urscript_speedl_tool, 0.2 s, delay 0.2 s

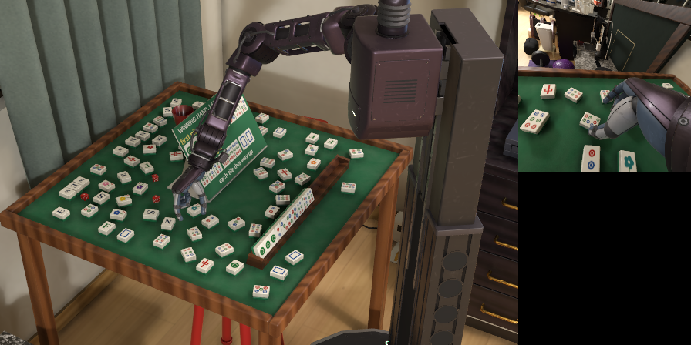R -172 1299 1695, 18 91 -38, -90 0 -44, 31, tips 13 9 105, 13 69 105, 5 36 62, -8 34 55, -18 33 50. Base. Camera 1367, 0 57 82, 100 0 0

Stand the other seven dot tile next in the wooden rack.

speedl(in_tool([0.000, 0.000, 0.000, 0.00, 0.00, 0.00]), a=5)
rq_move(155)
set_thumb([0.000, 0.000, 0.000])
set_index([0.000, 0.000, 0.000])
set_middle([0.000, 0.000, 0.000])
set_ring([0.000, 0.000, 0.000])
set_little([0.000, 0.000, 0.000])
set_base([0.000, 0.000, 0.00])
